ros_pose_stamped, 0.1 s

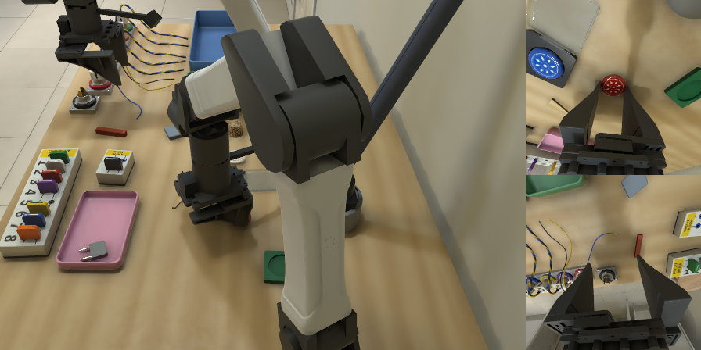R 399 -295 118, -3 -1 -100, 0 100 -1, 75. L 161 10 15, 0 1 -100, -41 91 1, 40. Camera 153 561 600, -4 -74 -67, -100 4 2
right_pose: {position: {x: 0.3989, y: -0.2951, z: 0.1175}, orientation: {x: -0.001, y: -1.000, z: 0.003, w: 0.015}}
right_gripper: {position: 0.0750}
left_pose: {position: {x: 0.1607, y: 0.0096, z: 0.0154}, orientation: {x: 0.210, y: -0.978, z: -0.003, w: 0.001}}
left_gripper: {position: 0.0401}

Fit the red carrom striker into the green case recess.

right_pose: {position: {x: 0.3989, y: -0.2950, z: 0.1175}, orientation: {x: -0.001, y: -1.000, z: 0.003, w: 0.015}}
left_pose: {position: {x: 0.1602, y: 0.0106, z: 0.0155}, orientation: {x: 0.210, y: -0.978, z: -0.006, w: 0.002}}
left_gripper: {position: 0.0371}
